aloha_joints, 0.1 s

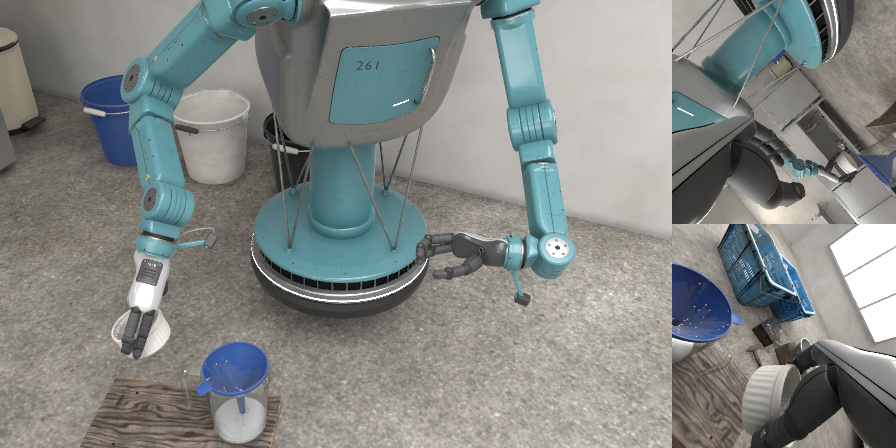R joints -14 34 16 109 1 -47 37, 385 -525 424, -9 -27 -96, 91 -41 3, 82, tips 15 -3 124, 21 95 127, 4 92 126. L joints 48 11 -38 52 112 -93 158, 466 -17 486, 17 -98 -3, 98 17 -4, 34, tips 15 -22 125, 21 -71 125, 5 -72 125. Torso joints 22. Camera 1203 -507 1201, -75 31 -59, 37 93 2
[0.839, 0.186, -0.662, 0.909, 1.954, -1.628, 2.758, 0.35, 0.015, -0.022, 0.125, 0.021, -0.071, 0.125, 0.005, -0.072, 0.125, -0.250, 0.600, 0.282, 1.908, 0.010, -0.821, 0.643, 0.85, 0.015, -0.003, 0.124, 0.021, 0.095, 0.127, 0.004, 0.092, 0.126, 0.022]

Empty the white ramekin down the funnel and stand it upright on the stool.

[0.840, 0.186, -0.662, 0.908, 1.954, -1.629, 2.758, 0.36, 0.015, -0.022, 0.124, 0.021, -0.071, 0.125, 0.005, -0.072, 0.125, -0.198, 0.544, 0.244, 1.797, -0.191, -0.820, 0.628, 0.70, 0.018, 0.027, 0.125, 0.020, 0.083, 0.128, 0.005, 0.083, 0.125, 0.022]
